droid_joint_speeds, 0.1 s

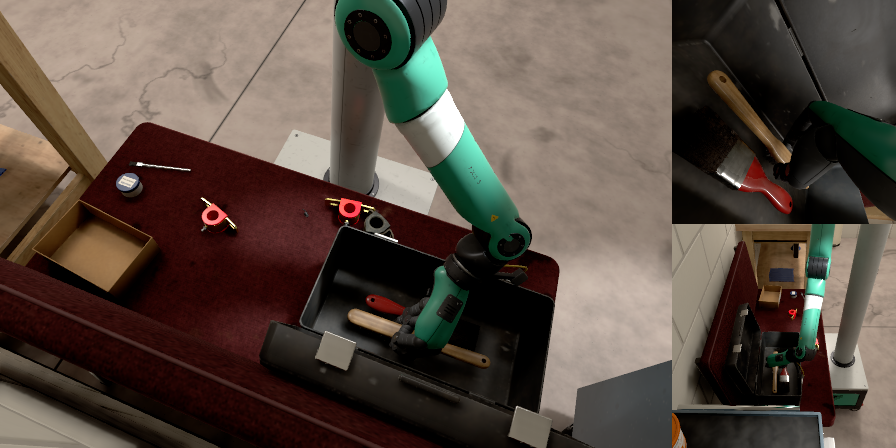R joints -78 7 39 -48 -73 96, 289 240 38, 7 -46 -89, 100 0 7, 12, tips 22 36 153, 24 81 155, 9 56 78. Camera 543 188 844, -46 -15 -88, -36 93 2

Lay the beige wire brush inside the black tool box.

[-0.01, -0.02, 0.04, 0.01, -0.02, -0.01, 1.00, -0.010, -0.075, 0.020, -0.006, 0.075, 0.020, 0.000, 0.000, 0.000]
